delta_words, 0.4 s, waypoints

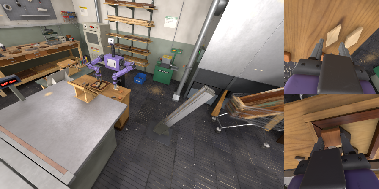R -678 1039 1583, 0 100 0, 92 0 -39, 53. L -354 1058 1428, 0 100 0, 13 0 99, 50. Base. Camera 1115, 6 64 77, 100 -10 0

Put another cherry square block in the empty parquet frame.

R down 13 away 1 tipaway 0 close 10 L down 22 away 1 B500500500
